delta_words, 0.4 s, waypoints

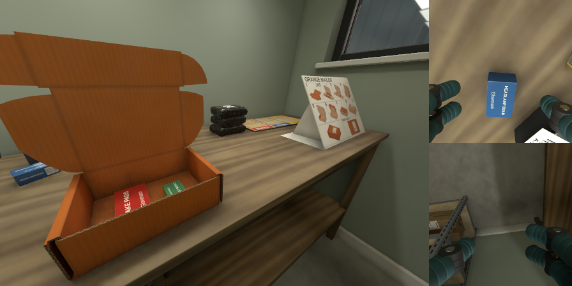R 464 84 141, 23 97 12, -43 -1 90, 49, tips 0 -33 145, 12 33 147, -12 32 147. L -505 133 276, 9 98 18, -88 -1 47, 77, tips 0 48 145, 12 -47 147, -12 -47 146. Base. Head -2 23. Camera 1055, 0 38 92, 100 0 0

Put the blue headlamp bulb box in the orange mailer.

R right 1 down 1 tipaway 0 open 1t500499501i500500500m500501500 L right 1 up 1 tipaway 0 open 1t500501500i500500500m500500500 B499513471
